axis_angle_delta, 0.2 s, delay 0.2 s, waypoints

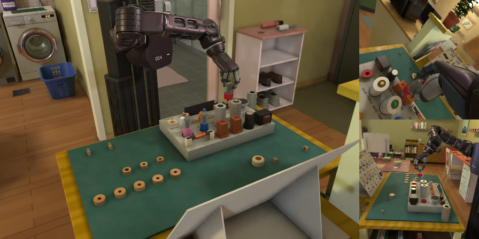R 525 -94 228, 0 -1 -100, 99 -10 0, 20, tips 13 24 104, 20 55 105, 5 57 105, -8 36 47, -18 35 43. Base. Camera 1036 -938 640, -58 65 -49, 76 65 -4

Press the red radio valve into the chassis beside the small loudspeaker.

position: 2.2 9.8 -1.0; rotation: 0.21 -0.16 0.96 2.3; gripper: 0.4; thumb: 0.1 1.5 -0.5; index: -0.1 -0.7 -0.2; middle: 0.0 -0.8 -0.3; ring: 0.0 0.0 0.0; little: 0.0 0.0 0.0
base: 0.0 0.0 -0.1
